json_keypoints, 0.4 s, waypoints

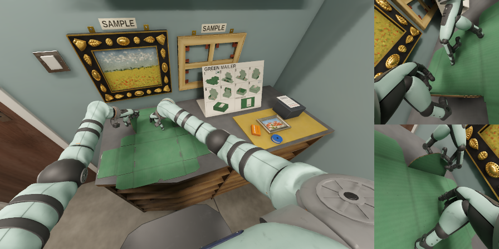R 628 -17 10, 0 -1 -100, 82 58 -1, 62, tips 12 -11 102, 14 91 103, 5 36 62. L 668 103 39, 9 -11 -99, -63 77 -14, 26, tips 15 -14 90, 13 -67 91, 5 -37 62. Base. Head -18 44. Camera 105 -25 564, 64 -22 -74, -31 -95 2
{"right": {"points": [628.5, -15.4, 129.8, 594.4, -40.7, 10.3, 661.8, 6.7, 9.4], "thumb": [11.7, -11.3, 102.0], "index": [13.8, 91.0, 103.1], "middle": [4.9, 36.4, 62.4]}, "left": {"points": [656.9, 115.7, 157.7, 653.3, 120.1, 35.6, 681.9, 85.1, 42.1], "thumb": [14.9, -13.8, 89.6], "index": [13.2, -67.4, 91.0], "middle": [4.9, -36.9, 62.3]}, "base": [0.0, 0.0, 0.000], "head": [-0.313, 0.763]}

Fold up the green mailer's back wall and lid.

{"right": {"points": [626.7, -18.1, 122.0, 599.6, -36.7, 1.9, 654.6, 1.3, 2.2], "thumb": [17.5, -3.7, 103.8], "index": [16.7, 92.1, 102.3], "middle": [4.8, 36.4, 62.3]}, "left": {"points": [657.0, 123.9, 160.9, 652.2, 129.2, 38.7, 682.9, 92.6, 45.4], "thumb": [13.9, -10.8, 89.6], "index": [13.4, -67.4, 90.8], "middle": [4.9, -36.9, 62.2]}, "base": [0.3, 0.7, 0.001], "head": [-0.308, 0.764]}
